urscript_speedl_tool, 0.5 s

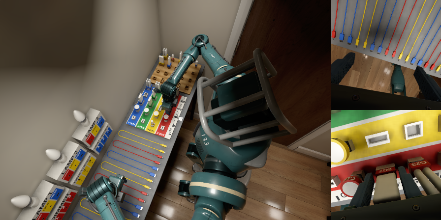R -13 993 553, 1 100 0, 37 0 93, 46. L -215 811 68, 0 100 0, 27 0 96, 110. Base. Camera 1045, -3 87 48, 100 4 0

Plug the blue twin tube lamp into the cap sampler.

speedl(in_tool([0.002, 0.011, -0.171, 0.00, 0.00, 0.00]), a=5) # right
rq_move(149) # right
speedl(in_tool([0.000, 0.000, 0.000, 0.00, 0.00, 0.00]), a=5) # left
rq_move(0) # left
set_base([0.000, 0.000, 0.000])
